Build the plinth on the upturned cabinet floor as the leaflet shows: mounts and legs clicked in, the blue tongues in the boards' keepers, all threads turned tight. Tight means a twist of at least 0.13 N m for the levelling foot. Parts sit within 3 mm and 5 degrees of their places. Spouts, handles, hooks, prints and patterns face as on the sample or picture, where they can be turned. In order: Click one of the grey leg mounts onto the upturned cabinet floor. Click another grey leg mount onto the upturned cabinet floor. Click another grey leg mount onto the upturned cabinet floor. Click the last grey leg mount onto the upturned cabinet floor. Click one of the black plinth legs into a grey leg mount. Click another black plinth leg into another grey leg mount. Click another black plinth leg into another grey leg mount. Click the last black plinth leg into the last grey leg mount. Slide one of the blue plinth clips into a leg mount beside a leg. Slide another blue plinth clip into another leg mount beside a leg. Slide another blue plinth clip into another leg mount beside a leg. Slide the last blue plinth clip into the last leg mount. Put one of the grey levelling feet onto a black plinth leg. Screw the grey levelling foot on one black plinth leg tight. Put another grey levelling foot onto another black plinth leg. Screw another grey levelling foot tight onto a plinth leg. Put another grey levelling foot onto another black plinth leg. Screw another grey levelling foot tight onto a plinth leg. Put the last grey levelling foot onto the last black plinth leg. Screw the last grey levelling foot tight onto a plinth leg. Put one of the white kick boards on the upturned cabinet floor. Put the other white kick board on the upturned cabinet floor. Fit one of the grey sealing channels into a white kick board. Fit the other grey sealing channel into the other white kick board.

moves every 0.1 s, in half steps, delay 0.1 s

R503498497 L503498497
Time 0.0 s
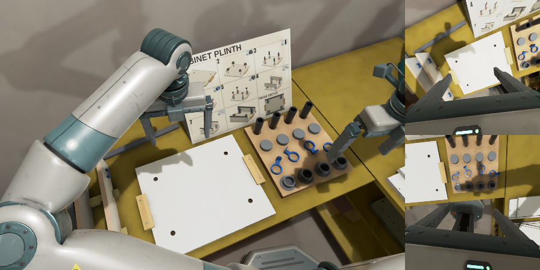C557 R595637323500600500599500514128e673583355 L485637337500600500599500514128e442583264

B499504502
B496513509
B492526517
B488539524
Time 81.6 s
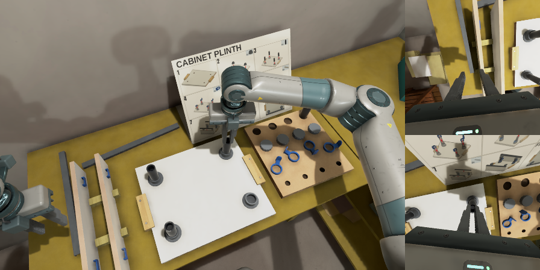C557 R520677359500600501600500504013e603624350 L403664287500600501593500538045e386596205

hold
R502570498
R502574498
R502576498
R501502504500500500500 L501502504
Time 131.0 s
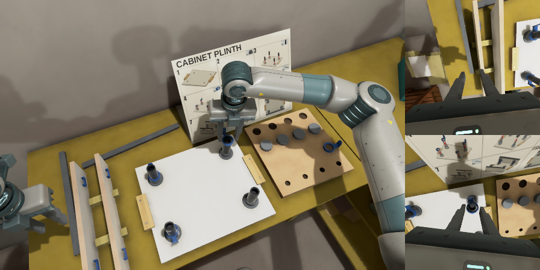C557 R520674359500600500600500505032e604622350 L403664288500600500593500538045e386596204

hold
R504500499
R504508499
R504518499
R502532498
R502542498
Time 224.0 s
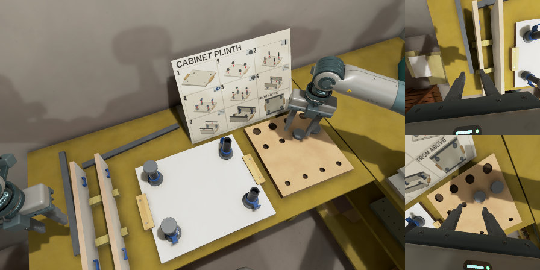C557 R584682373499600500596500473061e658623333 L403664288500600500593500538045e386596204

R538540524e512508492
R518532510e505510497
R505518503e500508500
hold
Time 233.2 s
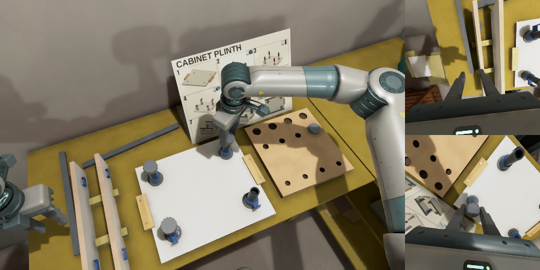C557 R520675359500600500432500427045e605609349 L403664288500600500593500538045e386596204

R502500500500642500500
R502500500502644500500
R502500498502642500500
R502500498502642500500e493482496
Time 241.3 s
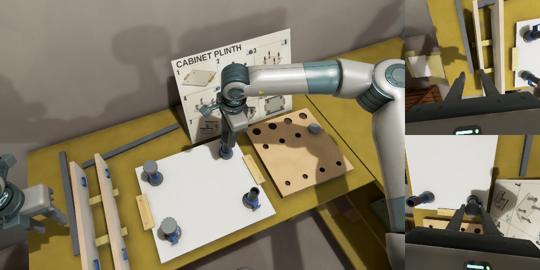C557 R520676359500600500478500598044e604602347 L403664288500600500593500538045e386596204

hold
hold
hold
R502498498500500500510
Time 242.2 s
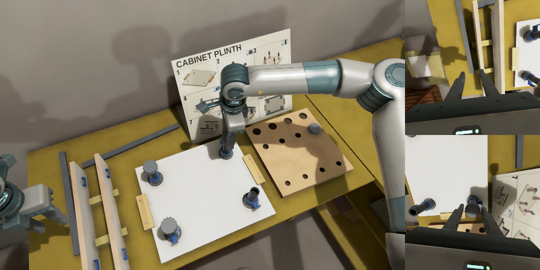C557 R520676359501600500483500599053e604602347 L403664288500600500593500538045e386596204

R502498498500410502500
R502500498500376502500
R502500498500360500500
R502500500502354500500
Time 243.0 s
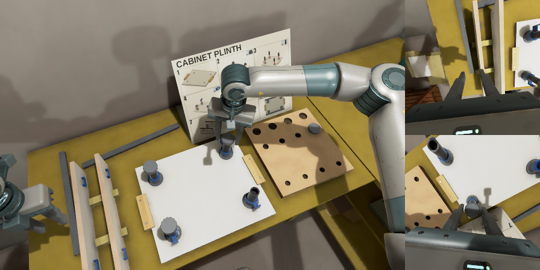C557 R520676359500600500402500518053e605606348 L403664288500600500593500538045e386596204

R502498498500354500500
R502498498500352500500
R502498498500352500500e495516503
R502498498500352500500
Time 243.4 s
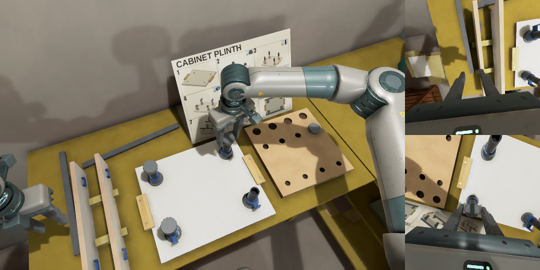C557 R520676359500600500420500440053e604609349 L403664288500600500593500538045e386596204

R502500498500352500500
R502500498500352500500
R504498499500354500500
R504498501498354500500e498512502
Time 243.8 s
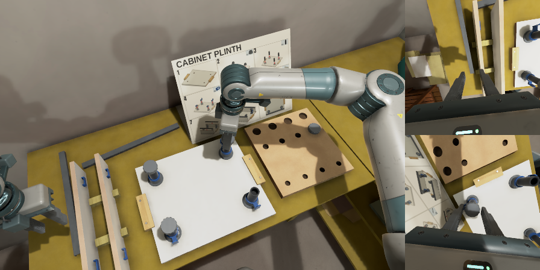C557 R520676359500600500491500400053e605612349 L403664288500600500593500538045e386596204

R502498500498352500500
R502498498500352500500
R502498498500352500500
R502498498500352500500
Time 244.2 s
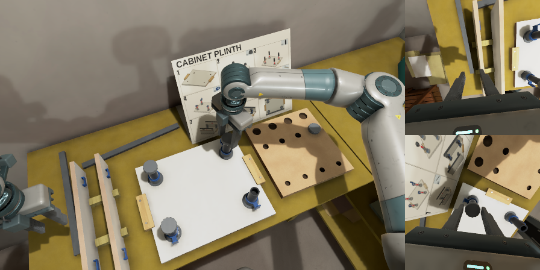C557 R520676359500600500568500426053e604614349 L403664288500600500593500538045e386596204

R502498498500352500500e498512502
R502500498500352500500
R502500498500360500500
R502498498500400500500
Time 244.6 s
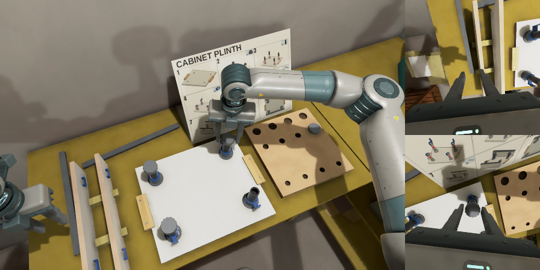C557 R520676359500600500600500501053e605616349 L403664288500600500593500538045e386596204

R502498498500444500500
hold
R502498498500494500488
hold
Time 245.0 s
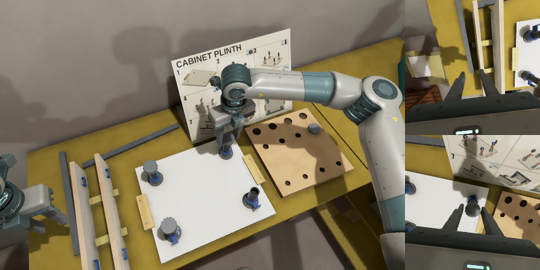C557 R520676359500600500590500543053e604617350 L403664288500600500593500538045e386596204

R502498498500500500500
hold
R502498498500508500500
R502498498500546500496
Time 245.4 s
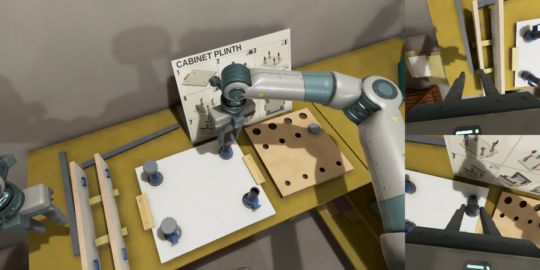C557 R520676359500600500590500544045e604617350 L403664288500600500593500538045e386596204

R502498498500590500500
R502498498500624500500e496488499
R502500498500640500500
R502500498500646500500
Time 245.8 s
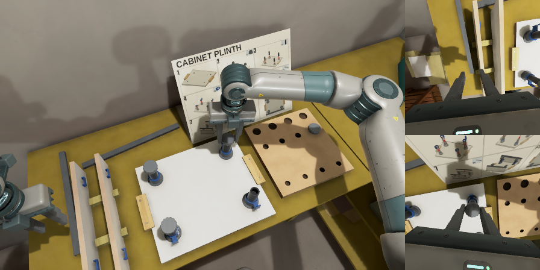C557 R520676359500600500600500496045e604616350 L403664288500600500593500538045e386596204

R502500498500646500500
R502500498500648500500
R502500498500648500500e498484498
R502500498500648500500
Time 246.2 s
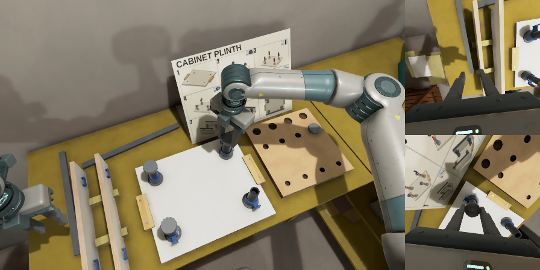C557 R520676359500600500565500424045e605614349 L403664288500600500593500538045e386596204

R502500498500648500500
R502500498500648500500
R502498498500648500500
R502498498500646500500
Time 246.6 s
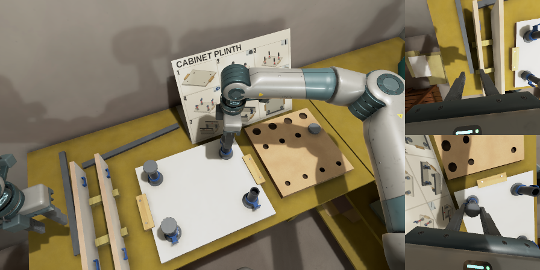C557 R520676359500600500476500403045e605611349 L403664288500600500593500538045e386596204

R502498498500646500500
R502498498500648500500e496484497
R502498498500648500500
R502498498500648500500
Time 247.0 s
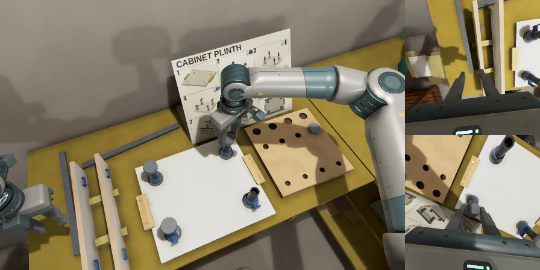C557 R520676359500600500418500443045e605610349 L403664288500600500593500538045e386596204

R502498498500648500500
R502500498500648500500
R502500498500648500500e495482497
R502500498502648500500
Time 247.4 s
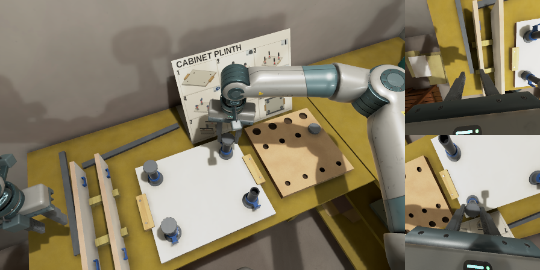C557 R520676359500600500403500523045e604607348 L403664288500600500593500538045e386596204

R502500498502648500500
R502500498500648500500
R502500498500640500500
R502498498500600500500
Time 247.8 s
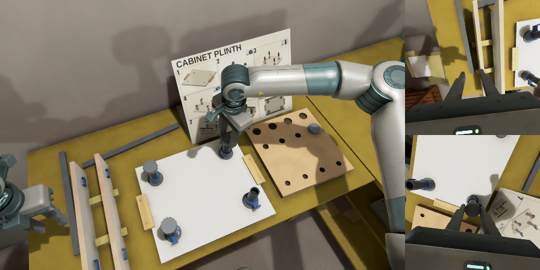C557 R520676359500600500452500587045e604604347 L403664288500600500593500538045e386596204

R502498498500556500500
hold
hold
hold
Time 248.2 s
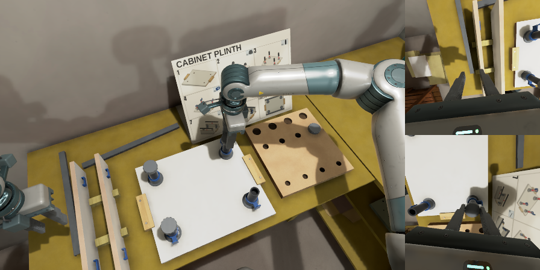C557 R520676359500600500483500599045e604602347 L403664288500600500593500538045e386596204

hold
R502498498500500500510
R502498498500500500509
hold
hold
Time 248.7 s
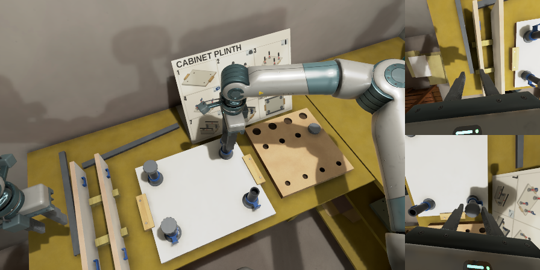C557 R520676359500600500484500599054e604602347 L403664288500600500593500538045e386596204

R502500498500476500500
R502500498500432500500e498508502
R502498498500390502500
R502498500500366502500
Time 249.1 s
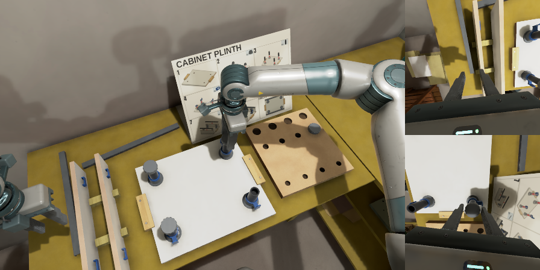C557 R520677359501600500471500596054e604603347 L403664288500600500593500538045e386596204

R502498500500356500500
R502498498502354500500
R502498498500352500500
R502498498500352500500e497516504
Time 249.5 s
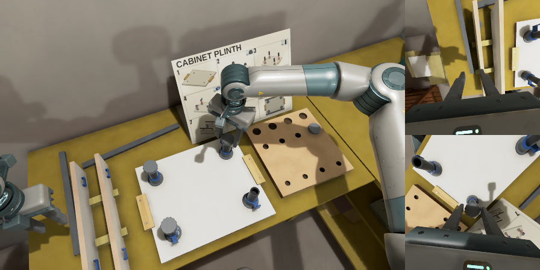C557 R520676359500600500412500548054e604606348 L403664288500600500593500538045e386596204

R502498498500352500500
R502500498500352500500
R502500498500352502500
R502500498500352500500
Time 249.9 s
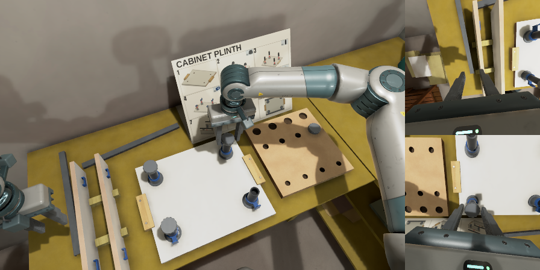C557 R520676359500600500410500457054e605609349 L403664288500600500593500538045e386596204

R502498498500354500500
R502498498500354500500e500514502
R502498498500352500500
R502498498500352500500
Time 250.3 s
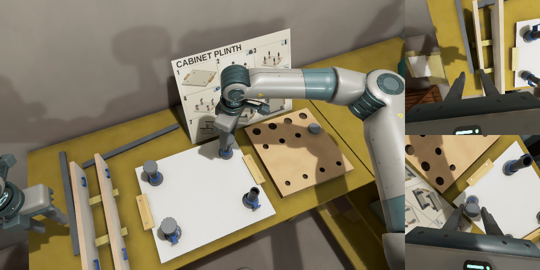C557 R520677359500600500461500408054e605611349 L403664288500600500593500538045e386596204

R502498498500352500500
R502498498500352500500
R502498500500352500500e498510502
R504498499500354500500
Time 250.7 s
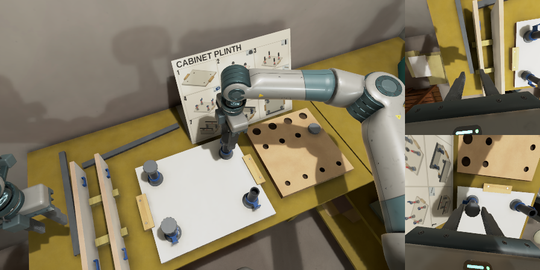C557 R520676359500600500542500409054e605614349 L403664288500600500593500538045e386596204

R504498499500354500500
R502498498500352500500
R502498498500352500500
R502500498500352500500
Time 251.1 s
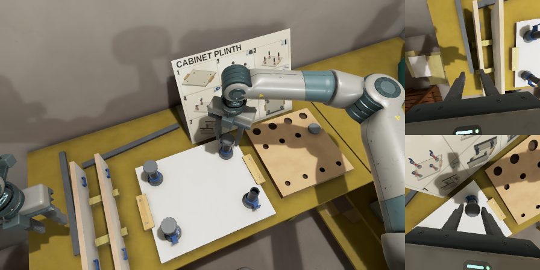C557 R520676359500600500595500470054e605615349 L403664288500600500593500538045e386596204

R502500498500378500500
R502498500500422500500
hold
hold
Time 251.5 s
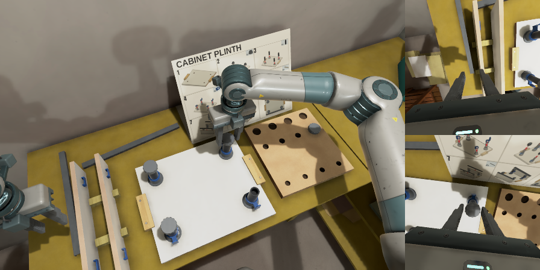C557 R520676359500600500592500539054e605618350 L403664288500600500593500538045e386596204

R502498498500496500495
hold
R502498498500500500495
hold
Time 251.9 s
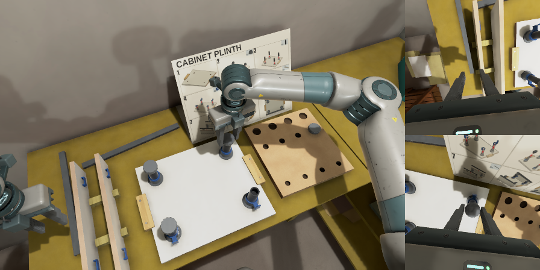C557 R520676359500600500590500544049e604618350 L403664288500600500593500538045e386596204

R502500498500500500495
hold
R502500498500524500495
R502500498500570500500e496490499
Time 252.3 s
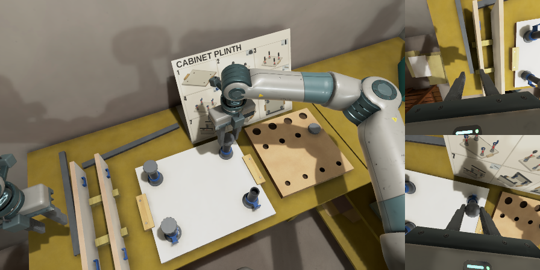C557 R520676359500600500590500544044e604618350 L403664288500600500593500538045e386596204

R502500498500610500500
R502500498500634500500
R502500498500642500500
R502500498500646500500
